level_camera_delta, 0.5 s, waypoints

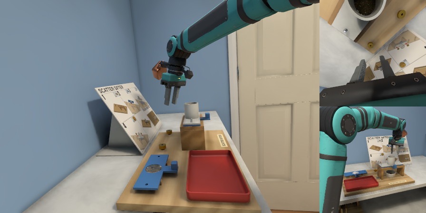R 36 108 756, -24 96 13, -70 -8 -71, 38. Camera 279, -2 16 99, 99 10 0

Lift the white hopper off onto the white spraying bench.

R564459443518466524538
